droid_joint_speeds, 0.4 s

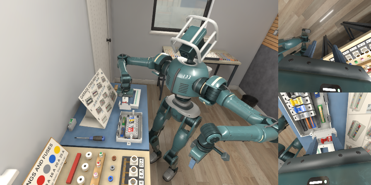R joints 82 59 -87 122 -95 90 14, 378 -227 138, 0 0 -100, 76 -65 0, 44. L joints 99 77 -94 111 -87 94 -57, 395 375 196, 0 0 -100, 100 -1 0, 54. Torso joints 448. Base. Camera 871 474 847, -54 -61 -58, -77 63 6

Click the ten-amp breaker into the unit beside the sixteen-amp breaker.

[-0.06, -0.42, -0.02, 0.06, -0.09, 0.03, 0.46, 0.69, 0.00, 0.00, 0.00, 0.00, 0.00, 0.00, 0.01, 0.51, 0.000, 0.000, 0.000, 0.000]
